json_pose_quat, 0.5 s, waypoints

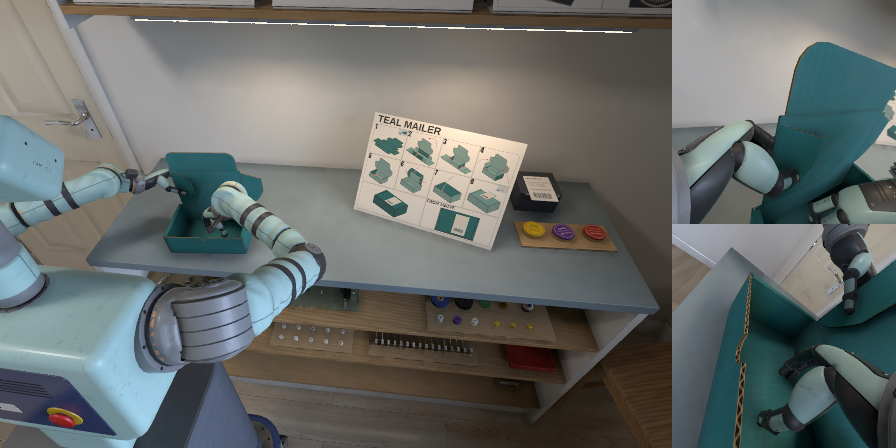R 513 5 14, 0 1 -100, 53 85 1, 51, tips 12 7 104, 18 69 105, 4 73 105. L 569 91 124, -2 -82 -57, -100 3 0, 2, tips 12 -27 103, 18 -42 104, 5 -42 103. Base. Camera -208 -455 820, 70 10 -71, 13 -99 -1
{"right": {"position": [0.513, 0.005, 0.014], "rotation": [0.000, 0.276, 0.961, 0.004], "gripper": 0.051, "thumb": [0.012, 0.007, 0.104], "index": [0.018, 0.069, 0.105], "middle": [0.004, 0.073, 0.105]}, "left": {"position": [0.569, 0.091, 0.124], "rotation": [0.332, 0.618, -0.635, 0.324], "gripper": 0.002, "thumb": [0.012, -0.027, 0.103], "index": [0.018, -0.042, 0.104], "middle": [0.005, -0.042, 0.103]}, "base": [0.000, 0.000, 0.000]}

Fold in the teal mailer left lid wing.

{"right": {"position": [0.514, 0.004, 0.002], "rotation": [-0.001, 0.276, 0.961, 0.001], "gripper": 0.067, "thumb": [0.013, -0.001, 0.105], "index": [0.018, 0.081, 0.105], "middle": [0.004, 0.079, 0.105]}, "left": {"position": [0.564, 0.096, 0.124], "rotation": [0.333, 0.617, -0.635, 0.323], "gripper": 0.010, "thumb": [0.012, -0.022, 0.103], "index": [0.018, -0.050, 0.104], "middle": [0.007, -0.049, 0.103]}, "base": [0.000, 0.000, 0.001]}
